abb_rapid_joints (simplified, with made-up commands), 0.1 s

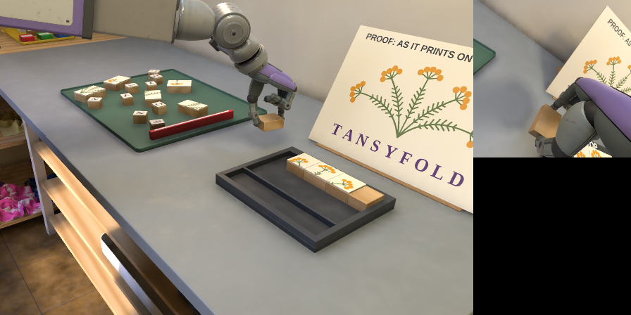R joints 21 79 110 10 -44 -16, 703 -213 81, -1 1 -100, 98 -18 -1, 23, tips 15 15 122, 15 75 123, 7 32 70, -8 29 64, -17 31 57. Torso joints 710. Base. Camera 99 -868 443, 55 70 -46, 79 -61 2
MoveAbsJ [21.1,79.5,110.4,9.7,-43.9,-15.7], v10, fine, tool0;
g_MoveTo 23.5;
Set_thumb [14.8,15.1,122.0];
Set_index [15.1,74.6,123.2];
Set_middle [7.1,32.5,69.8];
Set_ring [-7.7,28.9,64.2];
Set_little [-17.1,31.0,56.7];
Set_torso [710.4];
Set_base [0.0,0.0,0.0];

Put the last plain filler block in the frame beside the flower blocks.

MoveAbsJ [26.8,79.6,123.3,18.5,-46.5,-32.0], v600, fine, tool0;
g_MoveTo 7.9;
Set_thumb [15.5,28.8,119.8];
Set_index [16.3,62.2,122.0];
Set_middle [7.0,32.6,69.8];
Set_ring [-7.9,29.1,62.8];
Set_little [-16.6,31.1,57.5];
Set_base [0.0,-0.2,0.0];
